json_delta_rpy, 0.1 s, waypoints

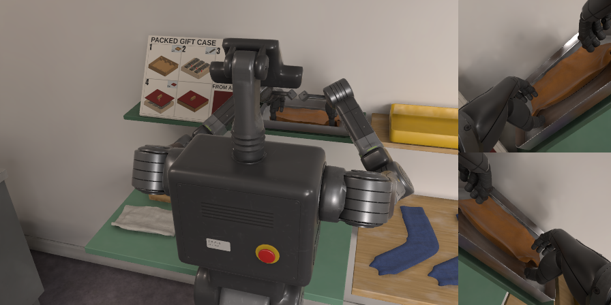R 654 -103 1124, 28 -1 -96, 96 10 28, 44, tips 15 17 124, 21 76 126, 4 77 125, -13 77 122, -27 79 109. L 656 86 1125, 28 0 -96, -95 11 -28, 45, tips 15 -17 125, 21 -76 125, 4 -77 125, -13 -77 122, -27 -79 109. Base. Camera -719 -209 1788, 82 29 -50, 30 -95 -5

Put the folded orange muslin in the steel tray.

{"right": {"position": {"x": -6.2, "y": -0.6, "z": 13.8}, "rotation": {"roll": 0.4, "pitch": -0.6, "yaw": 0.0}, "grip": 0.50, "thumb": {"thumb_x": 0.1, "thumb_y": -1.8, "thumb_z": 0.0}, "index": {"index_x": 0.0, "index_y": 1.6, "index_z": 0.0}, "middle": {"middle_x": 0.0, "middle_y": 1.6, "middle_z": 0.0}, "ring": {"ring_x": 0.0, "ring_y": 2.2, "ring_z": 0.0}, "little": {"little_x": 0.0, "little_y": 2.0, "little_z": 0.0}}, "left": {"position": {"x": -6.7, "y": 0.7, "z": 13.6}, "rotation": {"roll": 0.2, "pitch": -0.6, "yaw": 0.5}, "grip": 0.51, "thumb": {"thumb_x": 0.0, "thumb_y": 1.8, "thumb_z": 0.0}, "index": {"index_x": 0.0, "index_y": -1.6, "index_z": 0.0}, "middle": {"middle_x": 0.0, "middle_y": -1.6, "middle_z": 0.0}, "ring": {"ring_x": 0.0, "ring_y": -2.6, "ring_z": 0.0}, "little": {"little_x": 0.0, "little_y": -1.6, "little_z": 0.0}}, "base": {"forward": -0.1, "left": 0.0, "turn_left": 0.0}}
